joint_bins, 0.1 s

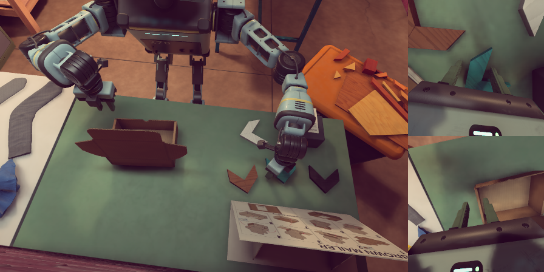R joints 130 31 -71 90 -80 115 -119, 523 -166 180, -7 -1 -100, -3 100 -1, 32. L joints 125 44 -93 53 -88 89 -121, 647 450 14, 0 1 -100, -78 63 1, 62. Torso joints 307. Base. Camera 981 189 899, -46 -1 -89, -7 100 2

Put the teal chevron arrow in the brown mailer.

128 128 128 128 128 128 128 75 128 128 128 128 128 128 128 61 128 128 128 128
